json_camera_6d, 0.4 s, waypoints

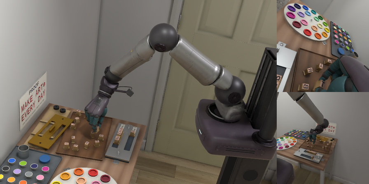R -174 149 1559, -15 85 50, -48 38 -79, 4, tips 15 34 125, 15 61 126, 7 44 65, -10 42 58, -21 41 53. Base. Camera 1005, 14 -85 -51
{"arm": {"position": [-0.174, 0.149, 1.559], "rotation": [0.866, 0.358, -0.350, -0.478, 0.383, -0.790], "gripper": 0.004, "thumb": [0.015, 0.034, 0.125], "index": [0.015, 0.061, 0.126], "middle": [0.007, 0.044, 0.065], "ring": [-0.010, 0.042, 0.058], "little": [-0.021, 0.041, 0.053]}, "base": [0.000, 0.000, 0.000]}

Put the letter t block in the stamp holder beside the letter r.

{"arm": {"position": [-0.115, 0.170, 1.541], "rotation": [0.174, 0.526, -0.832, -0.974, -0.034, -0.225], "gripper": 0.000, "thumb": [0.016, 0.043, 0.122], "index": [0.016, 0.052, 0.123], "middle": [0.007, 0.045, 0.064], "ring": [-0.011, 0.042, 0.057], "little": [-0.021, 0.041, 0.053]}, "base": [0.000, 0.000, 0.000]}
